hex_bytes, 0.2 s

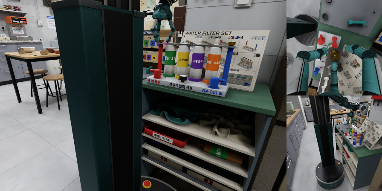R 91 8 859, 0 100 0, 75 0 67, 54, tips 0 -30 152, 37 22 152, -29 17 153. Base. Camera 983, 1 35 94, 100 -2 0

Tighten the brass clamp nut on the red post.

800800800800800800AB780082980080080080080D7EC803800800800
